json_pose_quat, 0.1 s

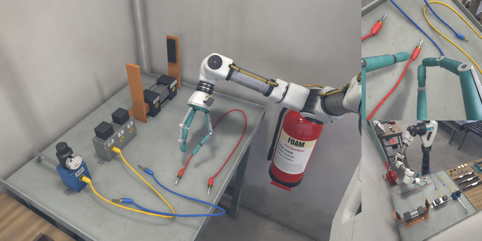R 489 -233 76, -4 73 -68, 98 16 11, 18, tips 0 -31 200, 6 4 200, -6 4 200. Base. Camera 162 332 763, 39 -65 -65, -87 -50 -2
{"arm": {"position": [0.489, -0.233, 0.076], "rotation": [0.268, -0.578, -0.712, -0.296], "gripper": 0.018, "thumb": [0.000, -0.031, 0.200], "index": [0.006, 0.004, 0.200], "middle": [-0.006, 0.004, 0.200]}, "base": [0.000, 0.000, 0.000]}

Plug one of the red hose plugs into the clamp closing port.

{"arm": {"position": [0.489, -0.231, 0.068], "rotation": [0.265, -0.578, -0.713, -0.296], "gripper": 0.017, "index": [0.005, 0.003, 0.200], "middle": [-0.005, 0.004, 0.200]}}
